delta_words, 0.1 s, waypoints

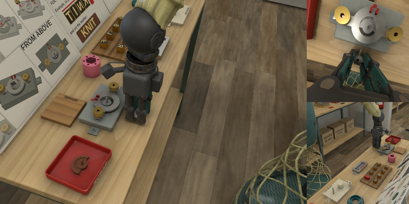R 7 542 478, 1 100 0, 29 0 96, 24. Camera 567, 6 73 68, 100 -8 0

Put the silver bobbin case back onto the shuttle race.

R up 5 near 1 close 7
